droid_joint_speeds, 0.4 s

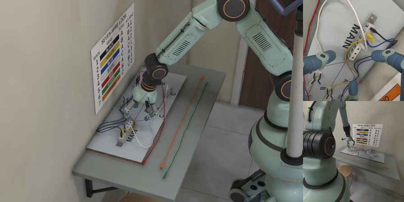R joints -19 26 109 -23 23 39, 503 149 121, 30 -1 -95, 95 -1 30, 66, tips 0 -41 143, 36 21 143, -36 20 143. Torso joints 274. Base. Camera -15 1445 1254, 26 -75 -61, -94 -35 2

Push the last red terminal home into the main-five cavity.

[-0.49, 0.16, 0.03, -0.82, -0.05, 1.18, 0.53, 0.000, 0.000, 0.000, 0.000, 0.000, 0.000, 0.000, 0.000, 0.000, 0.000, 0.000, 0.000, 0.000]
